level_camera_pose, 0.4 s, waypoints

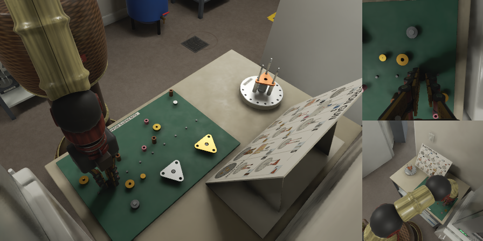R -175 630 307, 0 100 1, -73 0 -69, 12. Base. Camera 666, 2 78 63, 100 -2 0
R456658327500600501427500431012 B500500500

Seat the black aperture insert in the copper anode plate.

R464646332500600500428500430000
